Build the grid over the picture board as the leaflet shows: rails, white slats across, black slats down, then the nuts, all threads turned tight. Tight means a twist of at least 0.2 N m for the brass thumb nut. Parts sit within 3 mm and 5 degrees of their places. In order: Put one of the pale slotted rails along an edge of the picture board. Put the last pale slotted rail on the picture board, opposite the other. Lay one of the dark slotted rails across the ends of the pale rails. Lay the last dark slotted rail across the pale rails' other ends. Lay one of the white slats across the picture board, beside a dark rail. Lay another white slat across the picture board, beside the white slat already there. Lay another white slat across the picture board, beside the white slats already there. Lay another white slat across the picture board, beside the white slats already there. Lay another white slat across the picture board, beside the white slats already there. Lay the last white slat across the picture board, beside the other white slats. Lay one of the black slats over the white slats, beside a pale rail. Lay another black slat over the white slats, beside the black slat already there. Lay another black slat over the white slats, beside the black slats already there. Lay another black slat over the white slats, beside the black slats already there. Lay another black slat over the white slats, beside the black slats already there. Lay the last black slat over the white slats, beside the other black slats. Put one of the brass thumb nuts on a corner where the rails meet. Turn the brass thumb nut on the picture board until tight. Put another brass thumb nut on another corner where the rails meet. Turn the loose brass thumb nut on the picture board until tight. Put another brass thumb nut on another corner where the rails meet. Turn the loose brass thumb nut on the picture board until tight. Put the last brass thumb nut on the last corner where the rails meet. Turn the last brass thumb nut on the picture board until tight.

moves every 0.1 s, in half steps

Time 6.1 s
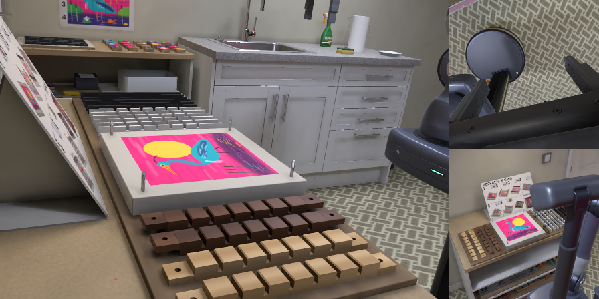C520 R567511563499600500467499595110e626436504

hold
B503498500
B511491500
B521483500
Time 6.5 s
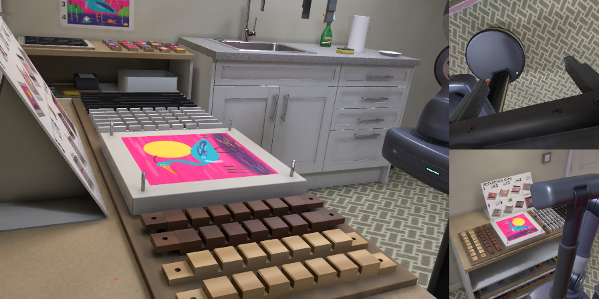C520 R564510564499600500467499595110e624436504

B531475499
B539469499
B544465500
B546464500
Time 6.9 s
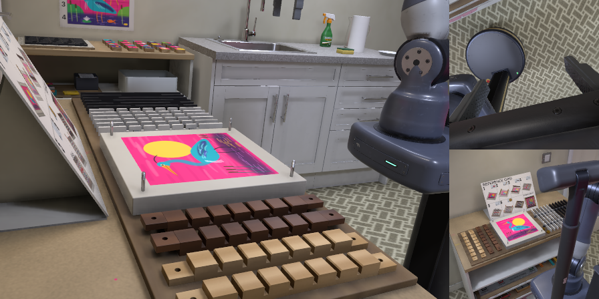C520 R542511572499600500467499595110e604436511

B548462499
B545465499
B540469499
B532474500
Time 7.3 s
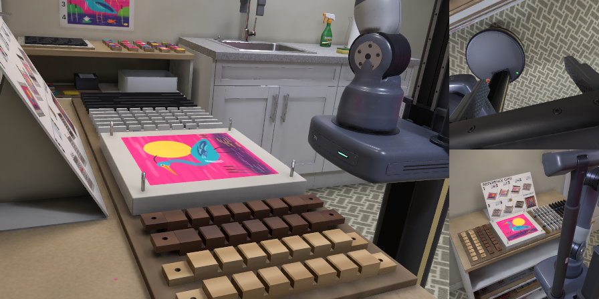C520 R519511580499600500468500595110e580436520

B523481500
B513490500
hold
hold
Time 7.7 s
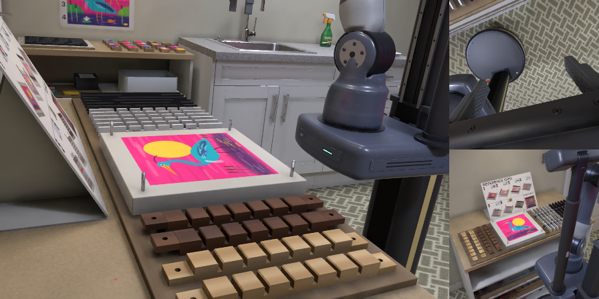C520 R513511582499600500468499595110e572436523

hold
hold
hold
hold
R502506472500500500460
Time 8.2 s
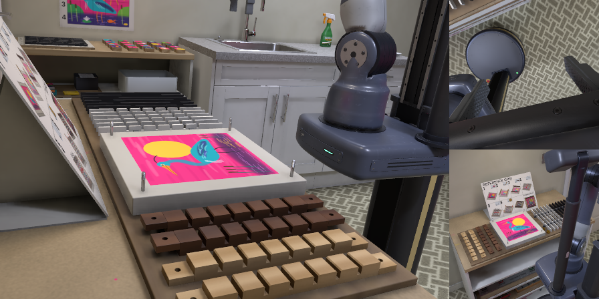C520 R513511582499600500468499595110e573436523

R504514443500500500460
R505520419500498500460
R505524405500498500460
R505526396500500500460
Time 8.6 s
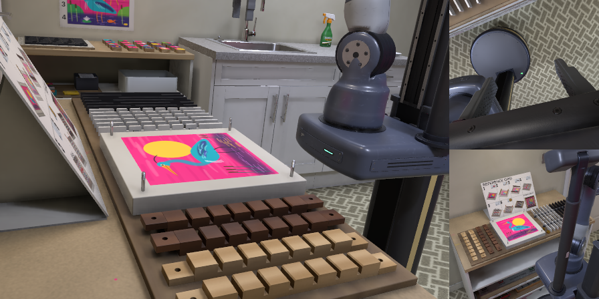C520 R514515566499600501467499594081e579434515

R506526394500500500461
R505526398
R505526398
R506526400498498501500
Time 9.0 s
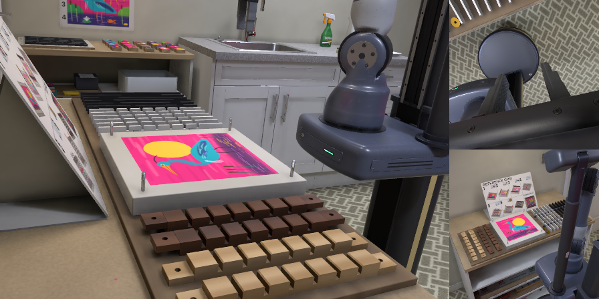C520 R515521542499600501467499594045e588434508

R505526398
R505528396
R503526399
R503526399
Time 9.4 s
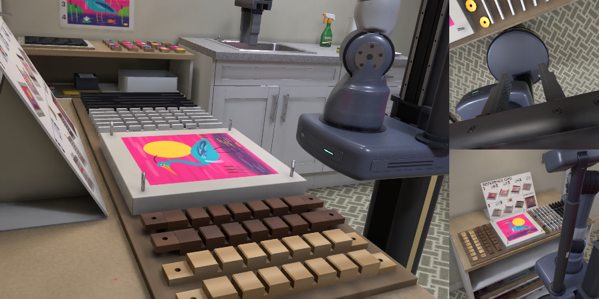C520 R516527519499600501466499594042e593434508

R503526399500498500500
R503526399
R503526397
R503526399
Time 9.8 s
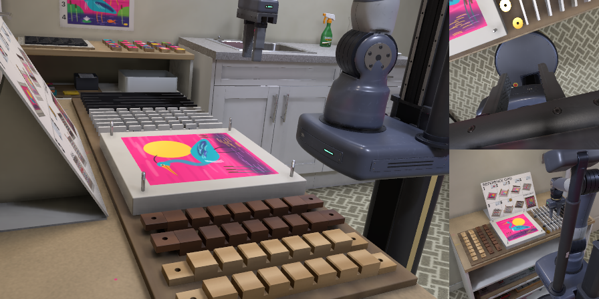C520 R517533496499600501465498594042e590434510

R503526399
R501526398498498501500
R503528397
R503528397
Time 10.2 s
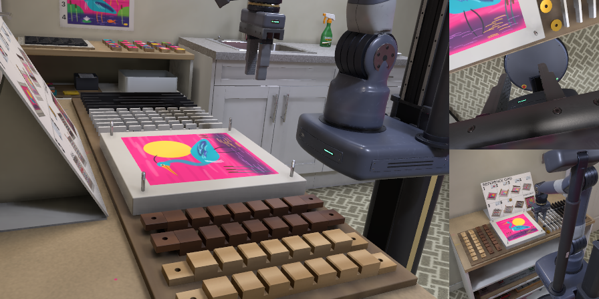C520 R518539473499600501465498594042e581434506

R501526398
R500526396
R502526395498498499500
R502526395
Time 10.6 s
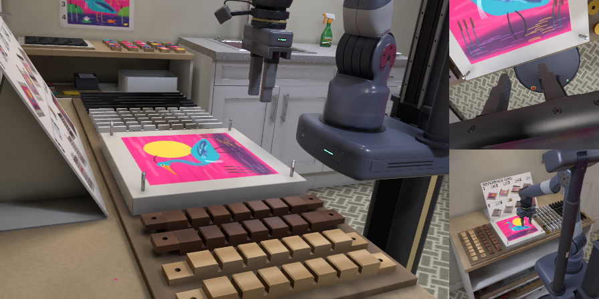C520 R519545451500600501464499593042e570436495

R502526395
R502526395
R502528395498498501500
R502528395
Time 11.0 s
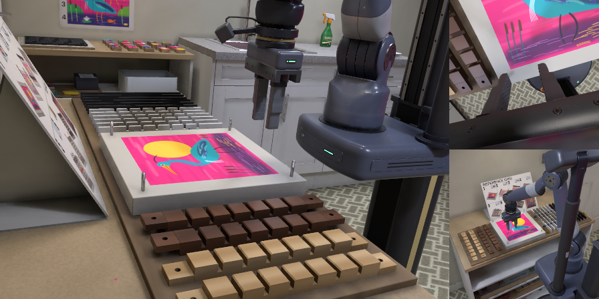C520 R520551427500600501463499593042e562442480

R501526398
R503526397
R503526397
R503526397498498501500
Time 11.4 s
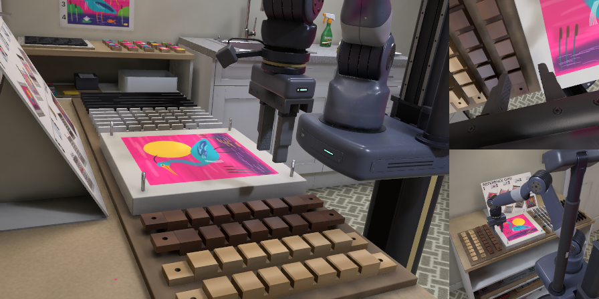C520 R521557404500600501463499593042e558451464

R503526397
R502526401
R503524405
R503520418
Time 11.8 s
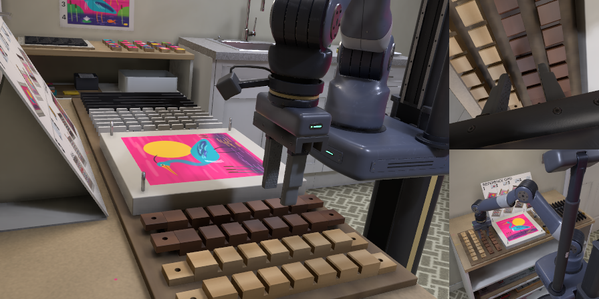C520 R521563382500600501462499593042e555464448

R502516437
R502512456
R502506470
R500502487
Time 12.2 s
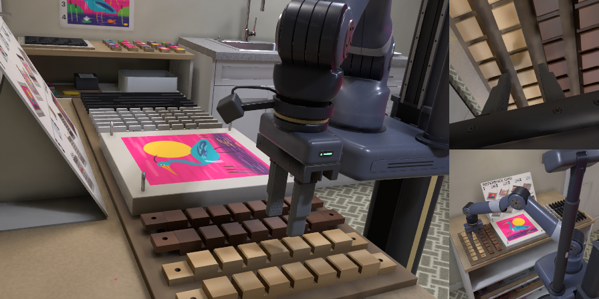C520 R522566371500600501462499593042e555473441

hold
hold
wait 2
R502498501
R502496501
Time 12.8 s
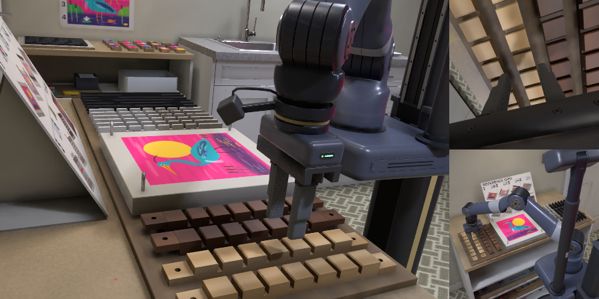C520 R522566370500600500462500593042e555473441

hold
hold
R501498504
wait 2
R496510501
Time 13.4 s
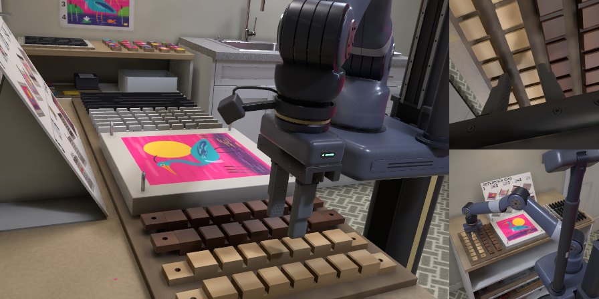C520 R522566370500600500462500593042e555473441

R494524502
R492530500498498501500
R492528500
R495530504
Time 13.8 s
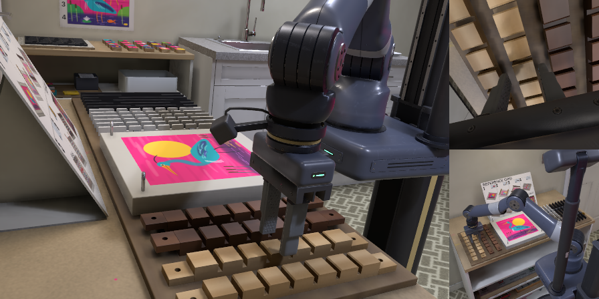C520 R520573370500600500461500592042e553476439

R499530502
R501518502
R501506502
hold
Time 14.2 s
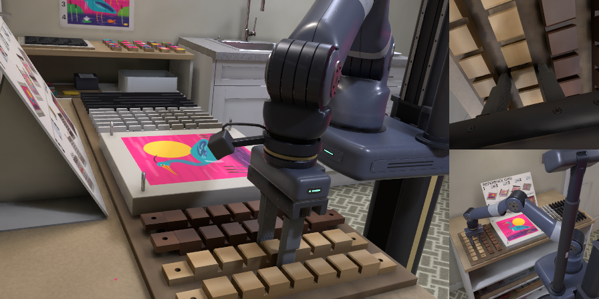C520 R520577370500600499462500592042e552478438

R501498502499500498460
hold
hold
hold
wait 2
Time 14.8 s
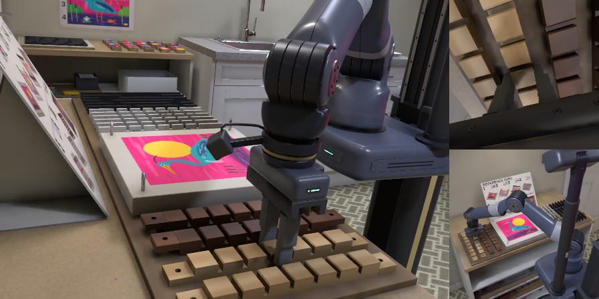C520 R520577370501600499462501592030e552479438

R501472504
R498444507
R492422523
R484418544
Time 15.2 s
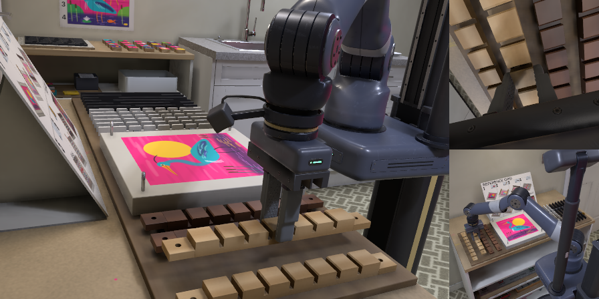C520 R519567372500600499461501592030e553473442

R474438568
R465466587
R462486597
R459494602
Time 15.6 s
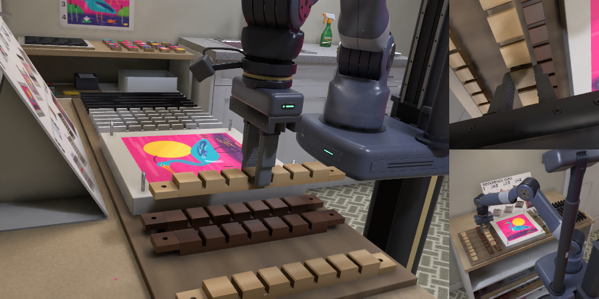C520 R511558390501600499461501592030e552460454

R462498599
R461498599
R461498599
R461498599
